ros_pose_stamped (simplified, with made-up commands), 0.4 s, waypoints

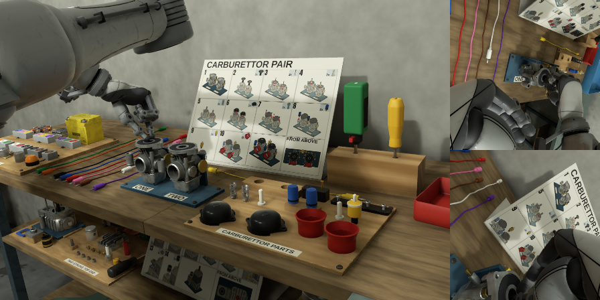R 622 131 952, 7 -44 -90, 100 -1 8, 0, tips 17 42 135, 18 59 136, 7 47 74, -11 45 66. L 576 361 1089, -58 -80 18, -27 39 88, 22, tips 15 -31 134, 25 -69 136, 6 -70 135, -11 -70 131. Base. Camera -33 -636 1204, 74 60 -30, 61 -79 -8
right_pose: {position: {x: 0.6217, y: 0.1314, z: 0.9523}, orientation: {x: 0.696, y: 0.680, z: -0.133, w: 0.186}}
right_gripper: {position: 0.0000}
right_thumb: {thumb_x: 0.0170, thumb_y: 0.0416, thumb_z: 0.1348}
right_index: {index_x: 0.0177, index_y: 0.0592, index_z: 0.1357}
right_middle: {middle_x: 0.0069, middle_y: 0.0471, middle_z: 0.0737}
right_ring: {ring_x: -0.0108, ring_y: 0.0445, ring_z: 0.0661}
left_pose: {position: {x: 0.5759, y: 0.3611, z: 1.0889}, orientation: {x: 0.548, y: -0.331, z: -0.063, w: 0.765}}
left_gripper: {position: 0.0219}
left_thumb: {thumb_x: 0.0154, thumb_y: -0.0314, thumb_z: 0.1344}
left_index: {index_x: 0.0248, index_y: -0.0690, index_z: 0.1356}
left_middle: {middle_x: 0.0063, middle_y: -0.0700, middle_z: 0.1354}
left_ring: {ring_x: -0.0112, ring_y: -0.0702, ring_z: 0.1313}
base: {forward: 0.0000, left: 0.0000, turn_left: 0.000}

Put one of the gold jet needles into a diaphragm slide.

right_pose: {position: {x: 0.6216, y: 0.1315, z: 0.9520}, orientation: {x: 0.697, y: 0.680, z: -0.133, w: 0.186}}
right_gripper: {position: 0.0031}
right_thumb: {thumb_x: 0.0160, thumb_y: 0.0343, thumb_z: 0.1348}
right_index: {index_x: 0.0167, index_y: 0.0647, index_z: 0.1357}
right_middle: {middle_x: 0.0069, middle_y: 0.0471, middle_z: 0.0757}
right_ring: {ring_x: -0.0108, ring_y: 0.0445, ring_z: 0.0681}
left_gripper: {position: 0.0220}
left_thumb: {thumb_x: 0.0155, thumb_y: -0.0318, thumb_z: 0.1352}
left_index: {index_x: 0.0248, index_y: -0.0692, index_z: 0.1356}
left_ring: {ring_x: -0.0112, ring_y: -0.0705, ring_z: 0.1313}
base: {forward: 0.0000, left: 0.0002, turn_left: 0.000}
